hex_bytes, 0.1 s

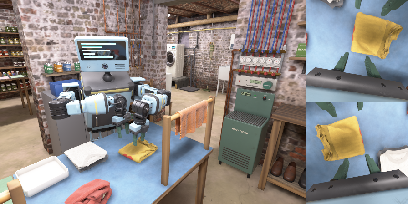R -175 524 952, 8 99 -6, -62 0 -79, 50. L -76 524 869, -7 99 7, 62 -2 78, 50. Base. Camera 1478, 0 32 95, 100 -1 0

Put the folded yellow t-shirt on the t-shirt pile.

7E683988684C8087FF8C18077DD8897B57FF7EC8C6800800800
